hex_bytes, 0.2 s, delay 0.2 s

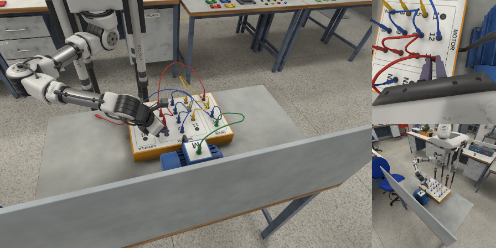R -52 647 552, 45 83 34, 61 -1 -79, 11. Base. Camera 746, 4 74 67, 100 -5 0

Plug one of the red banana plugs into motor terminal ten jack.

7DF7FE835800800800FFF800800800
